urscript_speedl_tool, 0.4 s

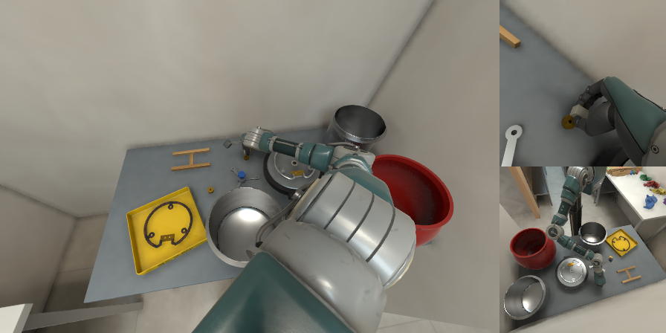R -16 696 558, 1 100 1, -20 0 98, 15, tips 15 32 124, 23 62 125, 6 62 125, -10 40 59, -21 40 53. Base. Head -48 56. Camera 734, 0 83 56, 100 0 0

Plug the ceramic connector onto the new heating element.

speedl(in_tool([-0.004, -0.001, -0.055, 0.00, 0.00, 0.00]), a=5)
rq_move(254)
set_thumb([0.000, 0.000, 0.000])
set_index([0.000, 0.000, 0.000])
set_middle([0.000, 0.000, 0.000])
set_ring([0.000, 0.003, -0.006])
set_little([-0.001, 0.004, -0.005])
set_base([0.000, 0.000, 0.000])
set_head([0.00, 0.00])
